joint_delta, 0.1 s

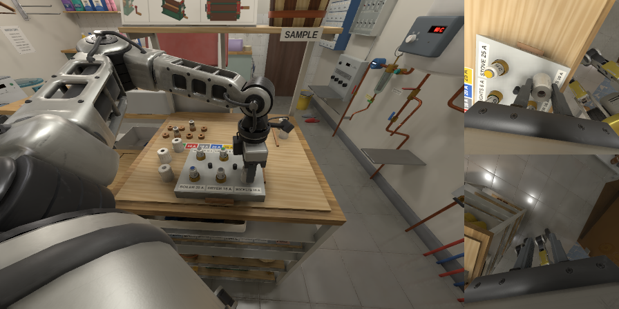R joints 92 62 -76 110 96 -104 63, 405 -276 145, 0 0 -100, -24 -97 0, 32. L joints 110 52 -109 123 -82 81 -161, 364 192 80, 0 0 -100, -75 -66 0, 36. Torso joints 409. Base. Head 38 41. Camera 107 52 400, 59 46 -66, 61 -79 0

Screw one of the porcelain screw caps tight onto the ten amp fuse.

R500501500501500500500500 L498500503502499502467494 B500500500
